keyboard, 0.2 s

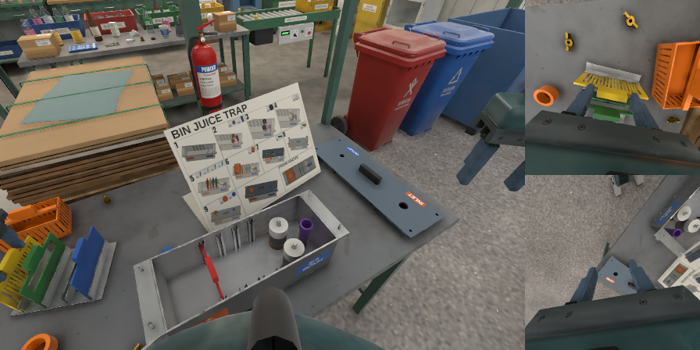R 340 255 258, 0 100 0, -98 0 20, 56. L -521 468 237, 0 100 -1, -19 1 98, 64. Base. Camera 571, 0 69 72, 100 0 0

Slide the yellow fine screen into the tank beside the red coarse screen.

L> f1
